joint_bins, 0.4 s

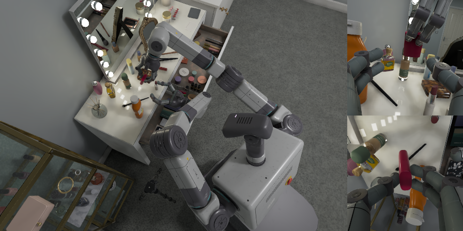R joints 127 -2 -47 34 -112 100 11, 816 49 940, 17 33 -93, -90 -34 -28, 10, tips 0 -14 144, 12 14 146, -12 14 146. L joints 155 -3 -124 101 -145 108 39, 744 36 896, 90 39 19, 38 -92 9, 61, tips 0 40 145, 12 -39 146, -12 -39 147. Torso joints 15. Camera 346 321 1727, 26 -28 -92, -69 -72 2

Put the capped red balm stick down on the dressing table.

121 129 125 131 124 125 176 0 128 128 128 128 128 128 128 128 128 143 173 157 172 159 112 133 125 128 128 128 128 128 128 128 128 128 128
